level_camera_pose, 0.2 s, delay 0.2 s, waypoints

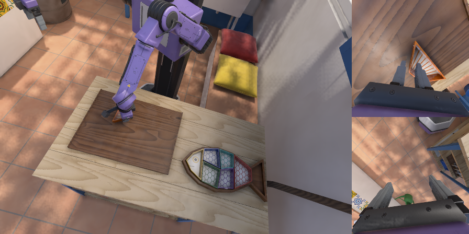R -576 657 864, 0 100 0, 77 0 -63, 94. L -105 830 469, -5 99 13, -40 -14 91, 26. Base. Camera 879, 16 85 51, 98 -19 0
R356664466500600500577500437094 L474707367495599513460486591026 B500500500

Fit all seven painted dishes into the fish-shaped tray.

L474710368495599513460486591026 B500500499
